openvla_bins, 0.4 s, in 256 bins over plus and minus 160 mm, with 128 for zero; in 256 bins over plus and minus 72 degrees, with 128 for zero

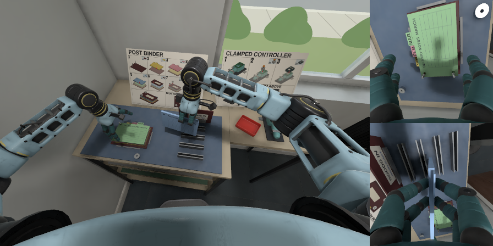R 13 -11 573, -7 61 79, -32 73 -60, 1, tips 19 -9 129, 19 9 130, -19 9 130, -19 -8 131. L -295 8 637, 13 42 90, -30 88 -36, 112, tips 19 66 131, 19 -66 131, -19 -66 131, -19 66 131. Base. Camera 650, 0 -54 -84

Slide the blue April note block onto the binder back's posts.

103 131 119 116 133 154 0 128 128 128 128 128 128 128 128 128 128 128 128 146 121 110 145 149 137 255 128 128 128 128 128 128 128 128 128 128 128 128 128 128 128
